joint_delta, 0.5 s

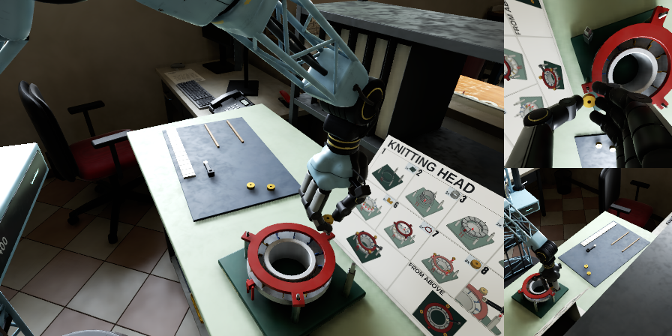R joints 33 49 41 92 -38 53 -153, 787 -69 148, 1 0 -100, -100 9 -1, 19, tips 0 -20 176, 30 15 177, 0 22 179, -30 15 177. Torso joints 581. Base. Camera 476 -516 632, 23 79 -57, 96 -28 0

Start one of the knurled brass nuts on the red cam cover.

R504503499498494502485485t500505499i500501500m500491497r500501500 B500500500
